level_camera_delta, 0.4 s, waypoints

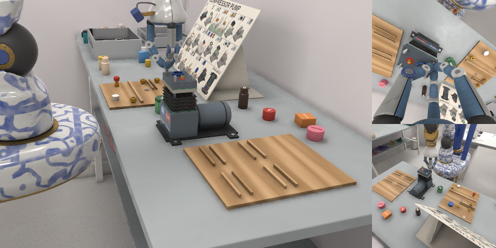R -39 236 905, 0 100 -1, -31 1 95, 1, tips 0 -8 146, 7 4 147, -8 4 147. Base. Camera 406, 1 40 92, 100 -3 0

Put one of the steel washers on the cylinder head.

R500504499500500500499t500508496i488493493m511494493 B500500500
